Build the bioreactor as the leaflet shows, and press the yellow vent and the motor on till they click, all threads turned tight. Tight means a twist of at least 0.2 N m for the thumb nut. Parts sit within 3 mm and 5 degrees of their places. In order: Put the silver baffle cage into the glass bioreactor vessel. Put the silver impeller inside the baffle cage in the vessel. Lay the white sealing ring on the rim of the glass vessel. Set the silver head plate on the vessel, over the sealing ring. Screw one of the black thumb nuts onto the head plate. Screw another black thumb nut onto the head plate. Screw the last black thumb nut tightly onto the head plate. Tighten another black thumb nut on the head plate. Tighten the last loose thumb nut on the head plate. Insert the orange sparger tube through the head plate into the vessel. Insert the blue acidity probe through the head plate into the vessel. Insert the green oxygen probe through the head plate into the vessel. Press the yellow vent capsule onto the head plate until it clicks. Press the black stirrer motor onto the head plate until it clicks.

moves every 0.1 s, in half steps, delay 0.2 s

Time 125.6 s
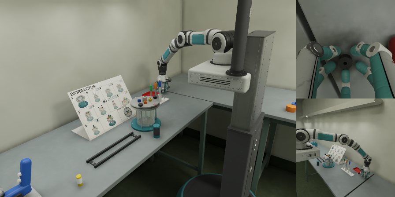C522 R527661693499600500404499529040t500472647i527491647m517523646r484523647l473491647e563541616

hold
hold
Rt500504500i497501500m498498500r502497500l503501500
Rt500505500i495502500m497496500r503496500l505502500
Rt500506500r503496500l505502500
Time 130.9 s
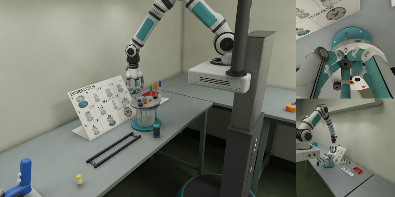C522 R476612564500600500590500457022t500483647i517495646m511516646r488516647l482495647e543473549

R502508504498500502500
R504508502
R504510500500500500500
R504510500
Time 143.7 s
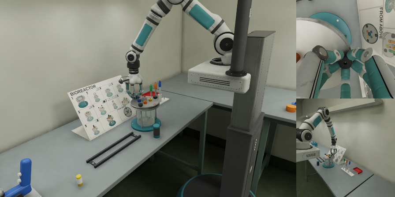C522 R476620564500600500535500594021t500481646i517495647m511514646r489515647l482494646e538477550

R504498498500606500500
R504500498500606500500
R504498498500594500500
R504498498500554500500t500511494i483507490m489490492l517502491
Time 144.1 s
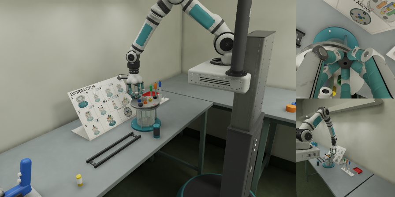C522 R476620564500600499591500541021t500481646i517495647m511514646r489515647l482494646e538477550

hold
hold
Rt500510495i484506491m490490493r509487492l515502492
R504496498t500505498i493503497m496495498r504494497l507501497
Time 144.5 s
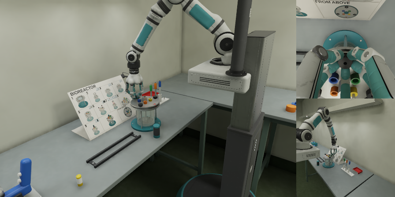C522 R476620564500600500600500498021t500481646i517495647m510515646r489515647l482494646e538477550

R502492498t500499500i500499500m501500500r501500500l500501500
R502490498502492500500r500501500l499500500
R502492498502456500500i500500499m500501499
R502494498500416500500t500500499i500500499r499500499l499500499
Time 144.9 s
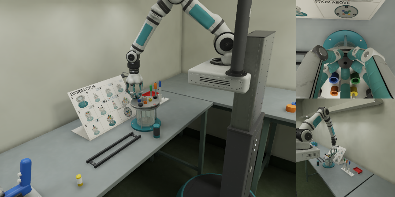C522 R476620564500600500600500499023t500480647i518495648m511515647r488515647l481493647e538477550

R502496500500396500500t500498500i500499499m501501500r499501500l498499500
R502496500500394500500t500496500i501498499m502502500r498503500l497499500
R502498500500394500500i502498499m503502499r498503500
R502498500498394500500t500499500m501501500
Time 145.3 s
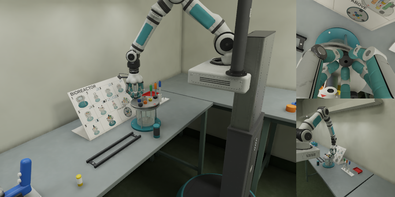C522 R476619564500600500588500548026t500479646i520494648m512517646r487516647l480493646e539477550

R504498500498394500500i503499500m501501500r499502500l499500500
R504498500500394500500l499500500
R504498500500394500500t500499500
R502498500500394500500t500499500m501501501
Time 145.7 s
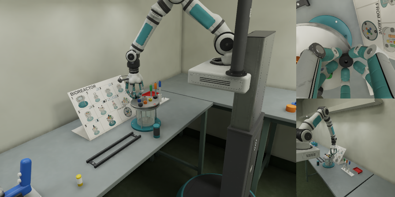C522 R476619564500600500527500596032t500476646i522493647m514519646r486519647l478492646e539477550

R502498502500394500500
R502498500500394500500l499500500
R504498500500394500500
R504498500500394500500
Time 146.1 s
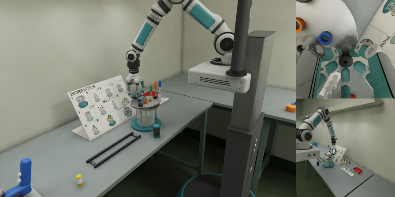C522 R476619564500600500442500581033t500475646i524492647m515520647r485520647l477492646e539477550

R504498500500394500500
R502498500498394500500
R502498500498394500500
R502498500500394500500
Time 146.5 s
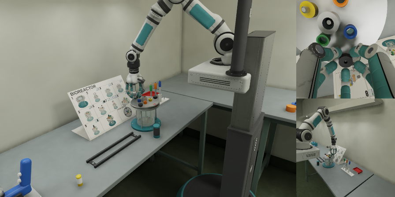C522 R476619564500600500403500525034t500475646i524492647m515520647r485520647l476492646e539477550

R504498500500394500500
R504498500500394500500
R504498500500394502500
R502498500500394502500
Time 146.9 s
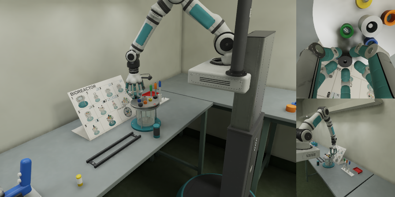C522 R476619564501600500414500449034t500475646i524492647m515520647r485520647l476492646e538477550

R502496500500394500500
R502498500500394500500
R504498500500394500500
R504498500500394500500
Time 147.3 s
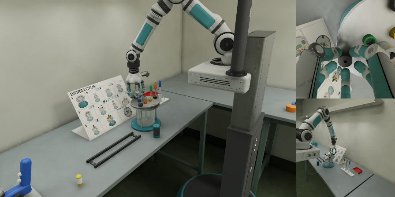C522 R476619564500600500476500403034t500475646i524492647m515520647r485520647l476492646e539477550

R504498500500394500500
R502498500500394502500
R502498500500394502500
R502498500500420500500
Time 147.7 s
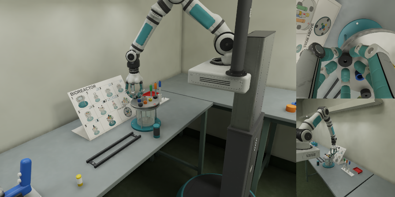C522 R476619564501600500553500415034t500475646i524492647m515520647r485520647l476492646e539477550

R504498500500464500500
hold
hold
Ri499500500m499499500r501499500
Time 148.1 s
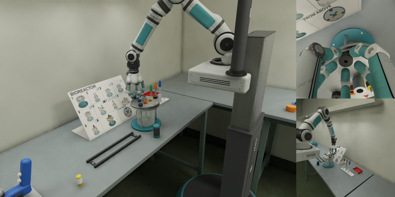C522 R476619564500600500590500456034t500475646i524492647m515520647r485520647l476492646e539477550

R502498502t500503500i496501500m497496500r503497500l503501500
R500500502t500505500i495502500m497495500r503496500l504501500
Ri495502499m496495499r503495499l504501500
R502500500500506500500t500505500i494502499m496495499r503495499l504501500
R504500500500544500500t500505500m499499499r501499499l504501500
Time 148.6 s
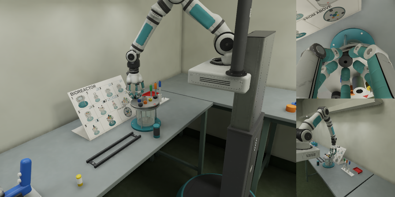C522 R476619564500600500590500456028t500478646i521493647m513517647r487518647l478493646e538477550

R502500500500584500500t500499500i499500500l504502500
R502500500500602500500t500502499i497501498m497497498r502497498l502501499
R504500500500604500500t500507496i490504495m492490495r506490495l508502495
R504500500500606500500t500512494i484506491m488486491r509486492l513503492
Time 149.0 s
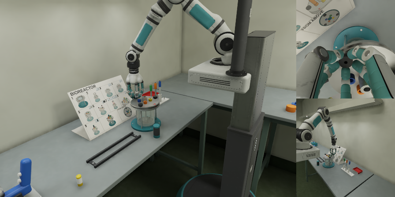C522 R476619564500600500571500430024t500481647i519494647m512516647r488517647l481494647e538477550

R502498500500606500500t500513493i483507490m487485490r511485491l516504491
R502498500502606500500m488486490
R502498500502606500500
R502498500500606502500
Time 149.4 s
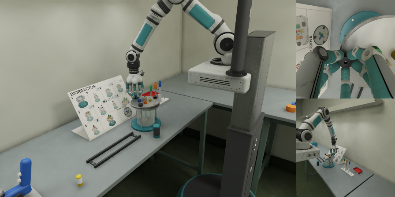C522 R476620564501600500491500400021t500481646i517494646m512514647r489515646l483495646e538477550

R502498500500606502500
R502498500500606500500
R502498500500606500500
R502498500500606500500
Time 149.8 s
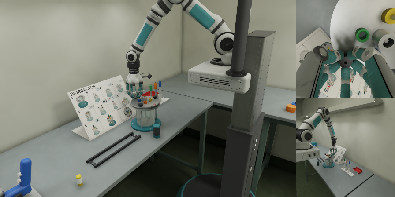C522 R476620564500600500429500429021t500481646i518494646m512514647r489515646l483494646e538477550

R502498500500606500500
R502498500500608500500
R502498500500608500500
R502498500500606500500
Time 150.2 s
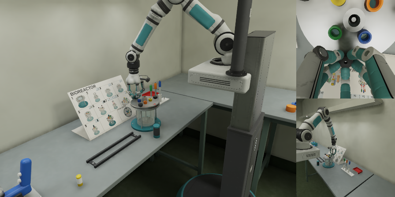C522 R476620564501600500400501501021t500481646i518494646m512514647r489515646l483494646e538477550

R502498500500606502500
R502498500500606502500
R502498500500606500500i484506491r512488491l515503492
R502498500500606500500
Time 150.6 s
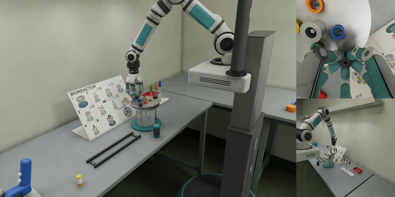C522 R476620564500600500431500572021t500481646i517494646m512514647r489515646l482494646e538477550

R502498500500606500500
R502498500500606500500
R502498500500606500500
R502498500500606502500
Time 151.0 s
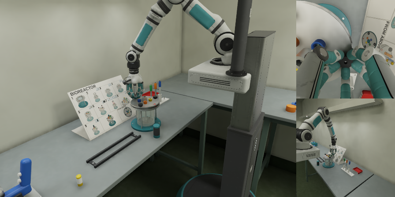C522 R476620564500600500503500600021t500481646i517494646m512514647r489515647l482494646e538477550

R502498500500606502500
R502498500500606500500
R502498500500606500500m487487491r511487491
R502498500500606500500
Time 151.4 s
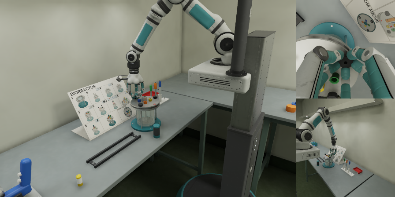C522 R476620564500600500573500568021t500481646i517494646m512514647r489515647l483494646e538477550

R502498500500578500500
R502500500500536500500
hold
hold
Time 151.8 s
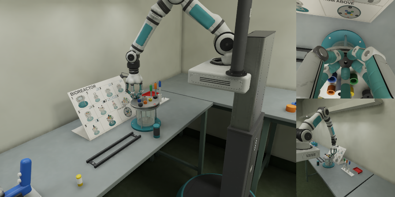C522 R476620564500600500600500504021t500482646i517494646m511515647r489515647l483494646e538477550

R504498500500500502500t500508496i489505494m491490493r508491494l511502494
R504496500t500502499i497501499m497497499r503497499l503501499
R504494500t500499500i501500500m500501500r500501500l499500500
R504492500500492500500m500501500
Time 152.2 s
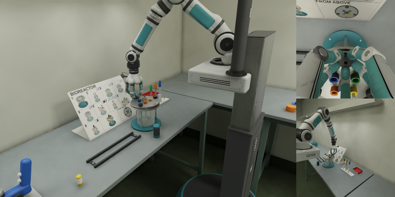C522 R476620564500600500600500500021t500481646i518494646m511515647r489515647l483494646e538477550

R504494500500456500500t500500499i500500499m500501499r500501499
R502496500500416502500t500500499i500500499m500501499r500501499l499500499
R502496500500398502500t500497499i502499499m502502499r498503499l497499499
R504496500500394500500t500496500i504498500m503503500r498503500l496499500
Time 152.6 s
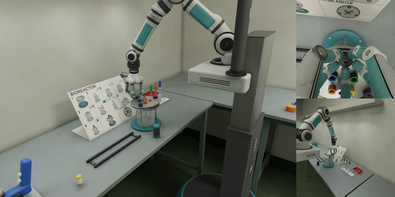C522 R476619564500600500599500513025t500480647i520494647m512516647r488516647l481494646e539477550

R504498500500394500500m503503500r498503500l497499500
R502498500500394500500i502499500
R502498502500394500500i501500500l499500500
R502498500500394500500m499500500l499500501
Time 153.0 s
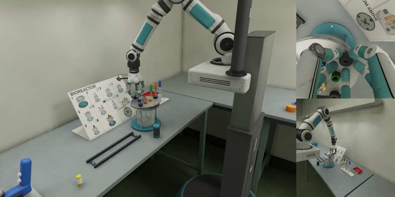C522 R476619564500600500561501579032t500476646i523492646m514519647r486519646l478493646e539477550

R504498500500394500500m499500500
R504498500500392500500
R504498500500394500500
R502498500500394500500
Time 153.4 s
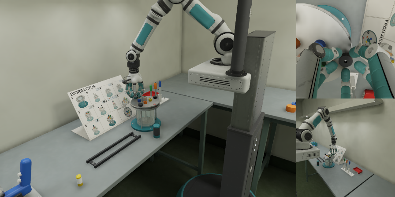C522 R476619564500600500487500599033t500476646i523492646m515520647r486520646l476493646e539477550

R502498500500394500500
R502498500500394500500
R504498500500394500500
R504498500500394500500
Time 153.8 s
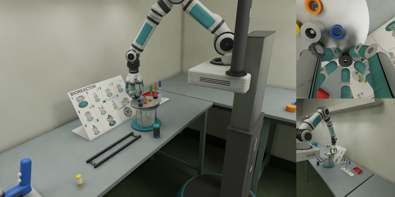C522 R476619564500600500420500560033t500476646i523492646m514520647r486520646l476493647e539477550

R504498500500394500500
R502498500500394500500
R502498500500394500500
R502498500500394500500
